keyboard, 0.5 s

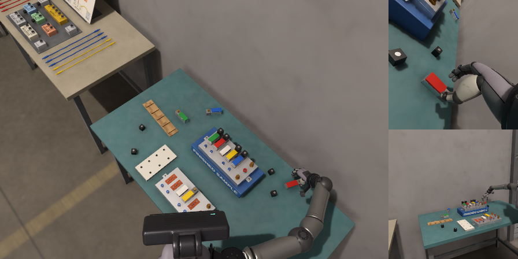R 556 1405 557, 0 100 0, -32 0 95, 36, tips 13 15 104, 20 63 105, 5 64 105, -8 34 55. Base. Camera 2323, 3 86 51, 100 -4 0

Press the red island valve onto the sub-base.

> a1 f19 s1 q1
